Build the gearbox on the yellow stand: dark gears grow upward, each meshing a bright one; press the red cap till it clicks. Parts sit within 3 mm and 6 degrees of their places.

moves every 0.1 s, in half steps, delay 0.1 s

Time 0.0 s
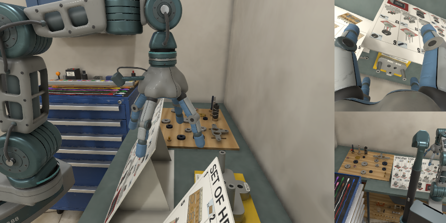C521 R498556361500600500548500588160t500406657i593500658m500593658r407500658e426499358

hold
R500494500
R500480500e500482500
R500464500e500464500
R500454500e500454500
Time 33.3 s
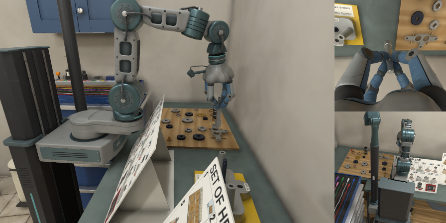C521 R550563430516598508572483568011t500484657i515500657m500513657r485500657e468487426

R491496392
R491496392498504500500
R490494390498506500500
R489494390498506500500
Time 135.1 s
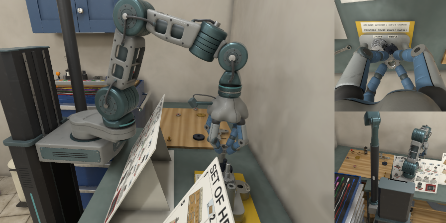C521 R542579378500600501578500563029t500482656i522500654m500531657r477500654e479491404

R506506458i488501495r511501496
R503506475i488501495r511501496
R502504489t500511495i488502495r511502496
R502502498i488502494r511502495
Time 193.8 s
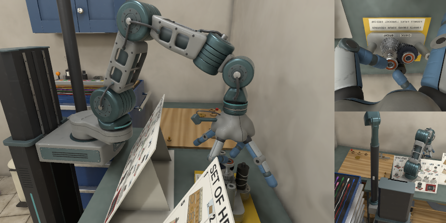C521 R543587372501600500578500563019t500481627i624500638m500519627r377500639e482493398

R500506500t500502500i500500499m500498500r499500499
R500512500t500503498i499500501m500495497r502500502
R500518500t500499501i501500499m500501501r498500499
R500522500t500502499i498500502m500497499r502500502
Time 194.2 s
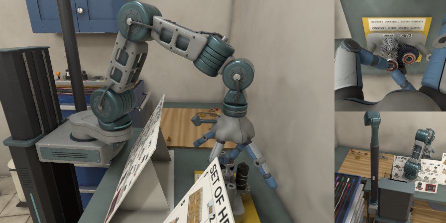C521 R543589372501600500578500563012t500484625i623500639m500515625r377500639e483494398

R500526500t500499502i500500499m500502503r499500499
R500528500t500500501i498500501m500500502r501500501
R500528502t500501501i494500505m500498501r504500503
R500526502500500502500i494500505m500497500r507500506
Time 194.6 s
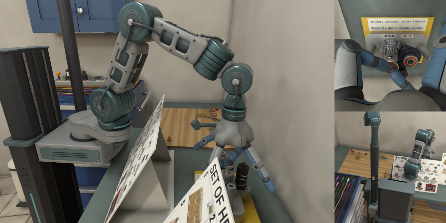C521 R543592372501600500578499562009t500486623i622500639m500513622r377500639e484494398

R500522502i493500505m500499502
Rt500498503i493500505m500501504r507500505
Rt500497504m500503505r506500504
Ri498500502r504500503
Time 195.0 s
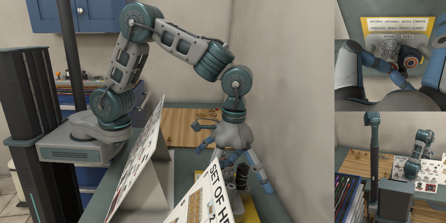C521 R543592372501600500578499562005t500487622i614500646m500512620r385500646e484495398

R498516500i499500501r503500502
R498502500t500496505i502500499m500504506r499500499
R500486500t500495506i508500494m500505507r492500494
R500486500t500495505i510500493m500506506r488500490
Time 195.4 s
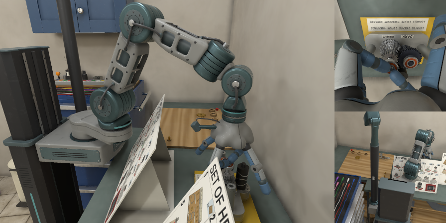C521 R543592372500600500578500562008t500486624i614500646m500513622r388500648e484494398

R500494500i509500492r489500491
R500504500
R500512500m500501501
R500518500
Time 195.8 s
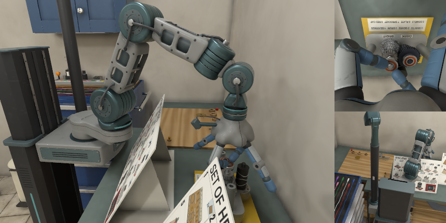C521 R543591372500600500578500562016t500482627i623500639m500517626r376500638e484494398

R500524500m500502503
R500532500t500499502
R500538502m500504506
R500540500t500497505m500505507
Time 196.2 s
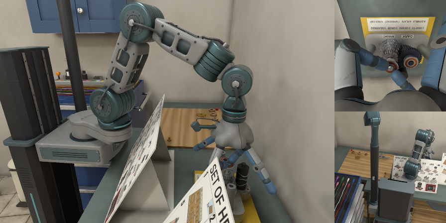C521 R543594372501600500578500562013t500483624i624500638m500516623r376500638e485495397

R498536500m500505508
R498532500t500496506m500506509
R500534500
Rt500497505m500503505r501500501
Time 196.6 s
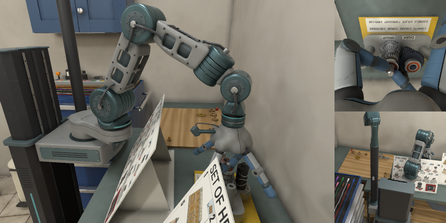C521 R543596372501600499578499562013t500484623i624500638m500516623r376500638e486495397

R498534502t500499503i498500502m500500502r505500504
Rt500500501i494500505m500497500r507500506
Rt500500502i493500506
R500532502i493500506r507500505
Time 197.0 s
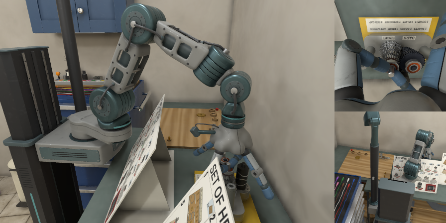C521 R543596372501600499578499562010t500486622i619500642m500515622r381500643e486495397

R500526502t500498503i496500503r504500503
R501516504t500496504i501500499m500501503r499500499
R501496504t500494505i506500495m500504505r493500495
R500468502t500493505i508500493m500506505r492500494
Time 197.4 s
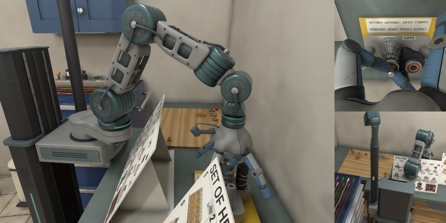C521 R543596372500600500578500562013t500484624i618500643m500516624r382500643e485495397

R499444506t500494504m500506504r494500495
R497436517t500498501m500503502r497500497
R493446538500498500500
R488460565
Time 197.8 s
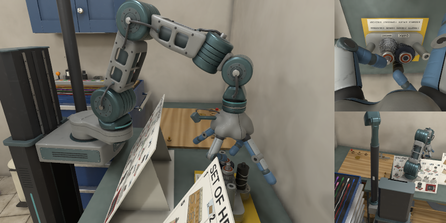C521 R543584376501600500578500563023t500479627i624500639m500521627r376500639e480492401

R484470587500496500500
R483474599500494502500
R481474602500494502500
R479474602502494500500
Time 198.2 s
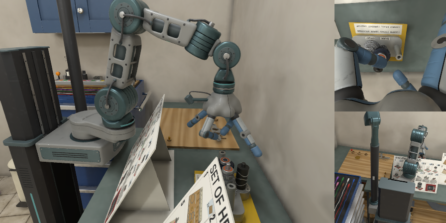C521 R539578396500600499576500565023t500479627i624500638m500521628r376500638e473488411

R477474602502492500500
R475474601500492502500
R473474601500492502500
R469472600502490502500
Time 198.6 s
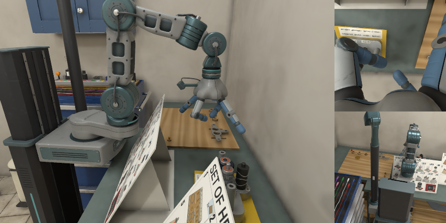C521 R534572418501600499572500569023t500479627i624500638m500521628r376500638e464487419

R462472597502490502500
R457474594500490502500
R453474593500492500500
R446472590502492500500
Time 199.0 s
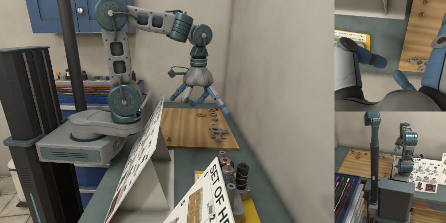C521 R525566439501600499567500574023t500479627i624500638m500521628r376500638e455487424

R441472585502492502500
R436474580500492502500
R429482575500492502500e467512488
R422494570500492502500
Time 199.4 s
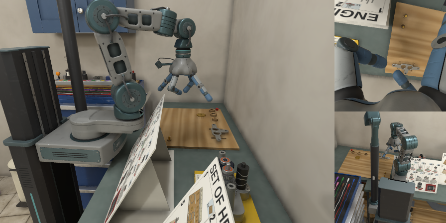C521 R512561456501600499563500578023t500479627i624500638m500521628r376500638e447489423

R424516560
R430548550502496502500
R440572538502496502500
R451588528
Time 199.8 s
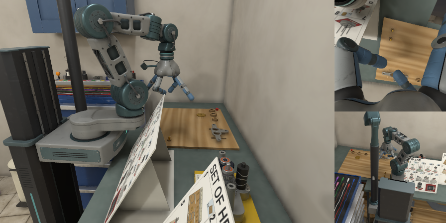C521 R497569467501600500560500580023t500479627i624500638m500521628r376500638e443493420

R465588519e536490487
R480578510e567474479
R492568502e570472492
R496570501e560478513
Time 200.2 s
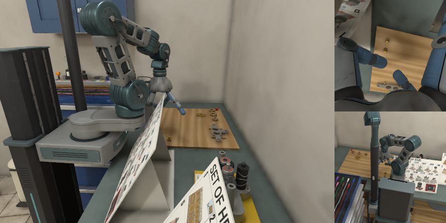C521 R492586470500600499560500580023t500479627i624500638m500521628r376500638e454489418

R496584503e558484535
R500594498e556492554
R502588498e548502558
R500572500e539510551
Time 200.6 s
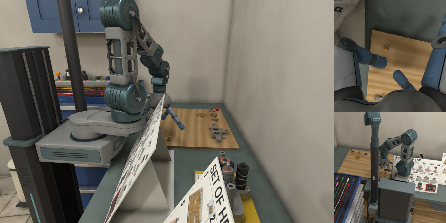C521 R491605470500600500560500580023t500479627i624500638m500521628r376500638e465487429

R500550500e525510536
R501530496e516508517
R501516484e505506497
R501510475e499504486
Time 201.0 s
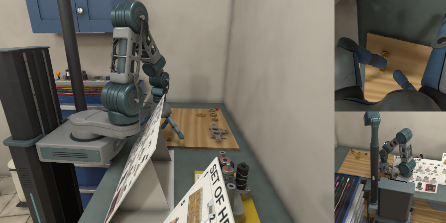C521 R491613469500600500560500580023t500479627i624500638m500521628r376500638e469489433

R500506482500498500500
hold
hold
R500508498t500502500m500499500
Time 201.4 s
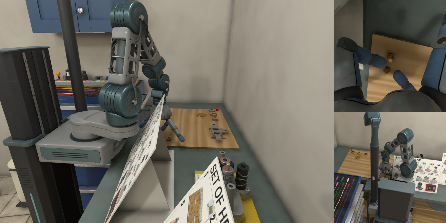C521 R491614467500600500559500581023t500479627i624500638m500521628r376500638e469489432

R498518498t500503498i499500501m500495496r501500501
R498524498t500503500i500500499m500497500r500500499
R500522498t500504497i498500502m500493495r501500501e508510509
R500516498t500499501i501500499m500501501r499500499e505512503
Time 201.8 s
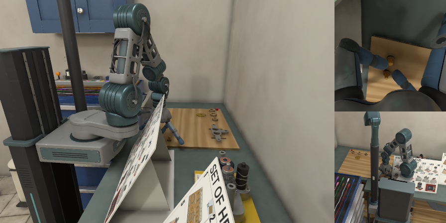C521 R491618467500600500559500581016t500482626i624500639m500517626r377500639e471491435

R500510498t500503498i498500501m500495497r503500502e502508502
Rt500500502i501500499m500502503r499500499
Rr499500499
Rt500499502
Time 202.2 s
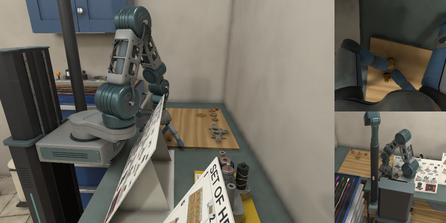C521 R491619467500600500559500581014t500483627i624500638m500516626r377500639e471492435

hold
Rt500505500m500495500
Rm500495500
R500502500t500505500m500495500
Rt500505500m500495500
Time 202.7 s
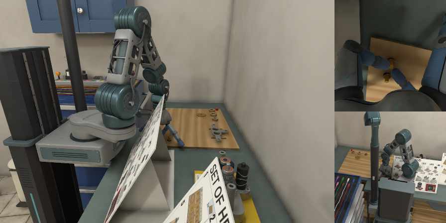C521 R491619466500600500559500581007t500487627i624500638m500513627r376500638e471492436

Rt500505500m500495500
Rt500505500m500495500
Rt500501499m500498498
Rt500503496i496500504m500495494r505500504
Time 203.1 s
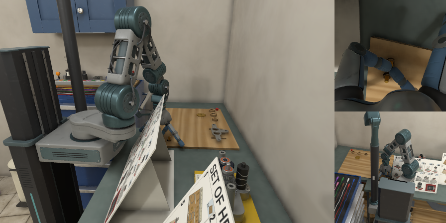C521 R491619467500600500559500581001t500491629i624500638m500511629r376500638e471492435

Rt500505494i493500506m500491491r507500506
Rt500505494m500491491
R500498500t500506494i493500505m500490491r507500505
R500488500i493500505r507500505e490498482
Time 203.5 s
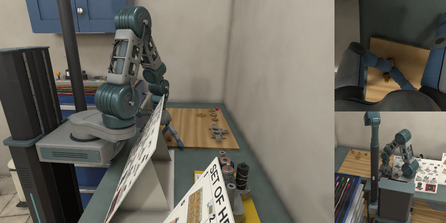C521 R491619466500600500559500581001t500490628i618500643m500511628r382500643e471492436

R500476500i493500505r507500505e480498473
R499476506t500506495i493500505r507500505e483496477
R501484514i493500505r507500505e493498493
R500484512i493500504r507500504e492496491
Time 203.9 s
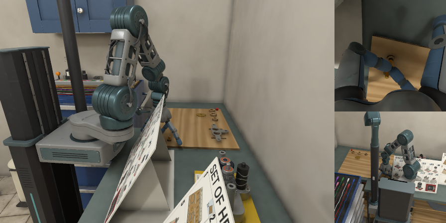C521 R491615467500600500559500581001t500490628i610500649m500511628r390500649e469492432

R501474504i493500504r507500504
R500454500i494500503r508500504
R500436500i494500503r507500504
R500416500i494500503r506500503
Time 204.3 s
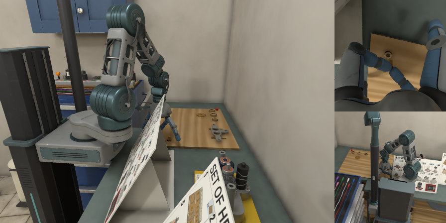C521 R491608468500600500559500581001t500490628i603500653m500511628r398500653e464489425

R500400500
R500392500
R504392499
R518394497
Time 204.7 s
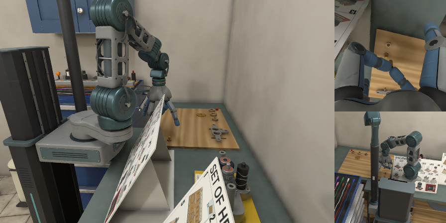C521 R491586468501600501559499581001t500490628i598500656m500511628r403500656e457487412

R535398493
R551408488498498500500
R562422484498496500500
R576452473498496500500
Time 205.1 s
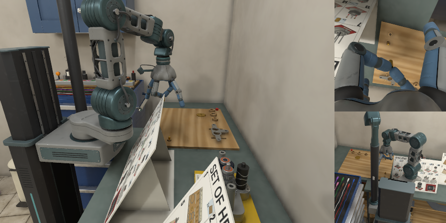C521 R499565466500600500558499581001t500490628i598500656m500511628r403500656e455487410

R586482463500494500500
R590510450500492500500
R586528438500492498500
R580538429500492498500
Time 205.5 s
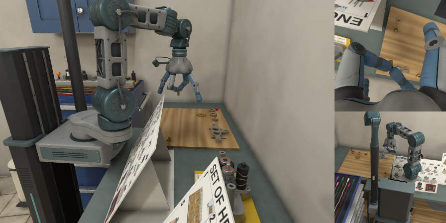C521 R516563457499600501554500584001t500490628i598500656m500511628r403500656e461487413

R572540423500490498500
R565540416500490498500
R556540410500490498500
R548540405498490498500
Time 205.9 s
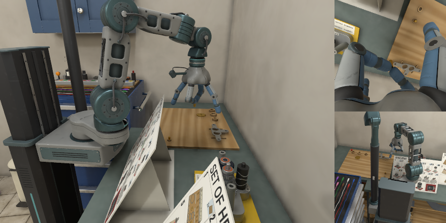C521 R531571441500600501548499588001t500490628i598500656m500511628r403500656e467489412

R544540404498490498500
R540540402500490498500
R535540399500492498500
R529538400500492498500
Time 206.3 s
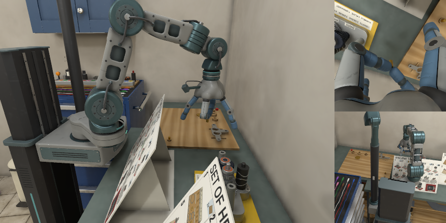C521 R540579420500600501541499591001t500490628i598500656m500511628r403500656e473491407

R527536407500494500500
R523534420498496500500
R518530437498496498500
R511524461
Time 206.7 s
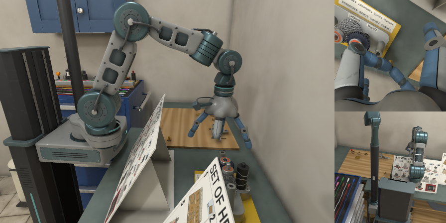C521 R545587401499600500537500593001t500490628i598500656m500511628r403500656e479495401

R506518478
hold
R499502496
hold
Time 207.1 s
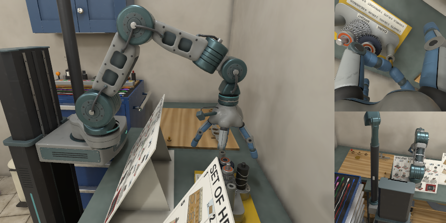C521 R546590397500600500536500593001t500490628i598500656m500511628r403500656e480496400

R500500500
hold
R500506500
R500512500
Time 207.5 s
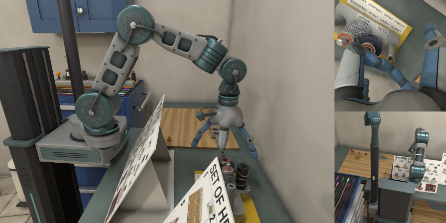C521 R546590397500600500536500593001t500490628i598500656m500511628r403500656e480496400

R500514498
R500514498t500505495m500490489
R500514498
R498516498e503510493
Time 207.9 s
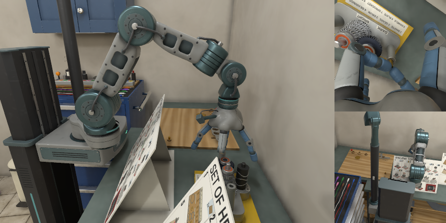C521 R546593397500600500536500593001t500490628i598500656m500511627r403500656e481496400

R498522498
R500524500m500491493
R500526502
R500528502t500507496m500492496
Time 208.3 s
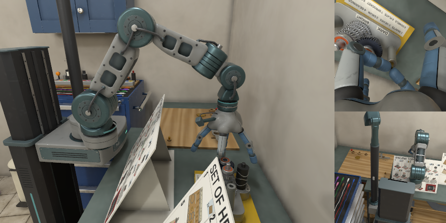C521 R546594396501600500537500593002t500489626i598500656m500510624r403500656e481497399

hold
hold
R500520502
R500512502
R500506502
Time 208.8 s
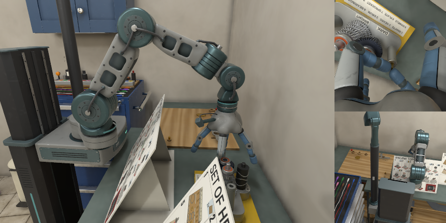C521 R546595396501600500537500593002t500489626i598500656m500511623r403500656e481497399

R500504502
hold
R500506502
hold
hold
